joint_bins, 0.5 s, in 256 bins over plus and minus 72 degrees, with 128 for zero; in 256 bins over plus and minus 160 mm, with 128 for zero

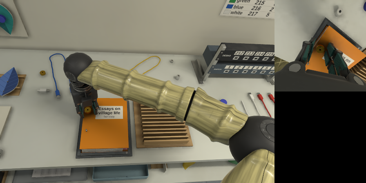R joints 90 3 81 104 88 81 42, 538 262 877, 0 0 -100, 86 -51 0, 40. Torso joints 639. Camera 306 -67 1522, 53 29 -80, 60 -79 11

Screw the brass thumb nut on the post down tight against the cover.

128 128 128 128 129 128 123 79 128
